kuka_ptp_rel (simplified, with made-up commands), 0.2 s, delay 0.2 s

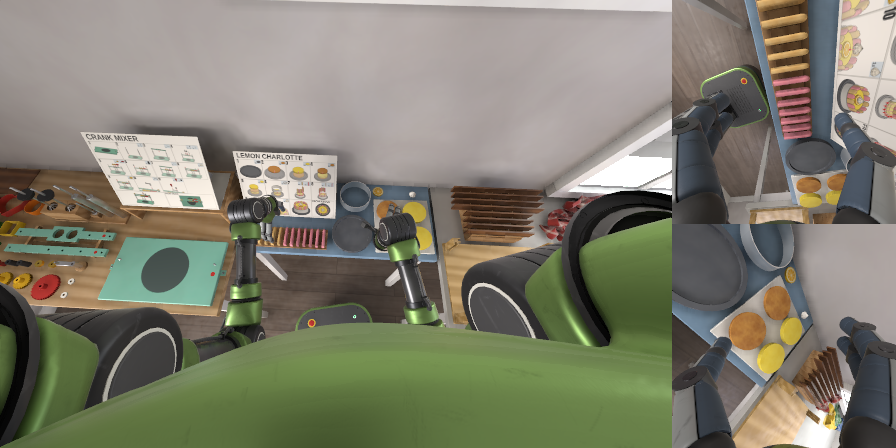R joints -6 -23 129 2 -98 38, 408 -232 229, 64 -30 -71, 56 -44 70, 119, tips 0 -69 145, 12 68 146, -12 68 146. L joints -4 -6 111 15 -68 158, 484 167 190, 0 0 -100, 91 -42 0, 116, tips 0 67 145, 12 -66 146, -12 -66 146. Torso joints 816. Base. Camera 90 -7 980, 42 -6 -91, -14 -99 0

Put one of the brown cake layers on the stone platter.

R: PTP_REL {A1 -0.23, A2 -0.07, A3 0.10, A4 -0.08, A5 0.00, A6 0.21}
L: PTP_REL {A1 0.14, A2 -0.09, A3 0.10, A4 0.12, A5 -0.01, A6 -0.13}
L: GRIP(116.3)
SET_base({forward -6.4, left -42.7, turn_left 4.13})
